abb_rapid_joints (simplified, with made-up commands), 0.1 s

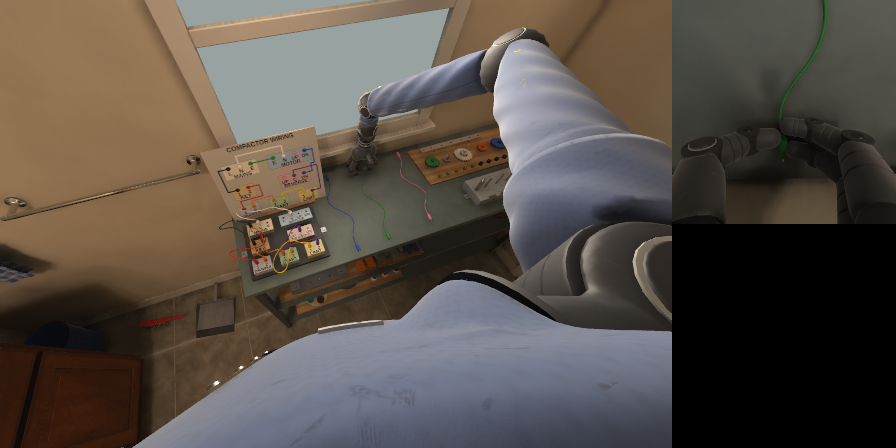R joints 84 39 -122 73 -51 2 42, 867 -411 863, 8 -1 -100, 7 100 0, 2, tips 0 -15 158, 15 5 159, -15 13 160. Torso joints 933. Base. Head -19 58. Camera 123 -30 1733, 49 -17 -85, -33 -94 0
MoveAbsJ [84.1,38.9,-122.3,73.4,-50.6,1.7,41.7], v10, fine, tool0;
g_MoveTo 1.9;
Set_thumb [0.0,-15.3,158.2];
Set_index [15.2,5.2,159.3];
Set_middle [-15.2,13.0,160.3];
Set_torso [933.0];
Set_base [0.0,0.0,0.0];
Set_head [-19.2,58.2];

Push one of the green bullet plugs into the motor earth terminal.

MoveAbsJ [84.6,39.2,-122.1,73.9,-51.2,1.7,41.9], v40, fine, tool0;
g_MoveTo 0.0;
Set_thumb [0.0,-13.1,157.3];
Set_index [15.2,4.9,158.8];
Set_middle [-15.2,10.1,158.7];
